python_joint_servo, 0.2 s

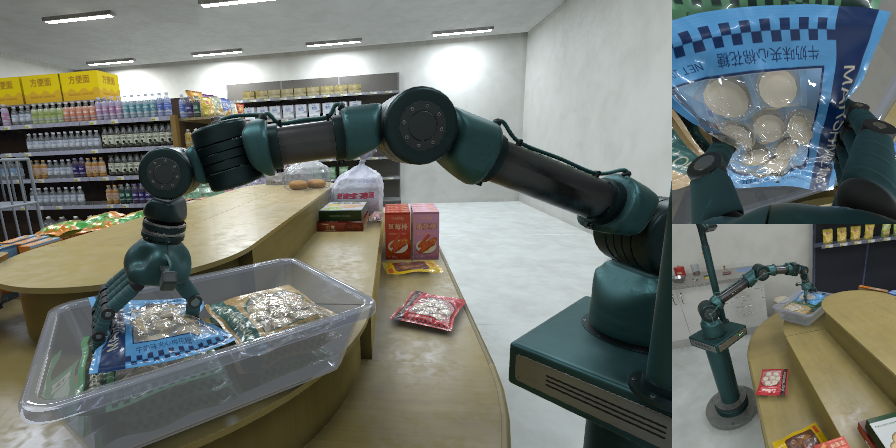R joints -58 60 44 0 60 -27, 458 715 269, 14 23 -96, 7 97 24, 115, tips 0 -67 144, 35 66 146, 12 65 146, -12 65 146, -35 67 146. Camera -166 800 534, 79 -58 -20, -60 -80 -4
arm.servo_j([-1.020, 1.053, 0.766, 0.000, 1.047, -0.466])
arm.gripper.move(0.115)
arm.move_thumb(0.000, -0.067, 0.144)
arm.move_index(0.035, 0.066, 0.146)
arm.move_middle(0.012, 0.065, 0.146)
arm.move_ring(-0.012, 0.065, 0.146)
arm.move_little(-0.035, 0.067, 0.146)

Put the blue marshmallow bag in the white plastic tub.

arm.servo_j([-1.018, 1.042, 0.794, -0.002, 1.029, -0.466])
arm.gripper.move(0.126)
arm.move_thumb(0.000, -0.088, 0.136)
arm.move_index(0.035, 0.085, 0.140)
arm.move_middle(0.012, 0.082, 0.141)
arm.move_ring(-0.012, 0.083, 0.140)
arm.move_little(-0.035, 0.085, 0.140)
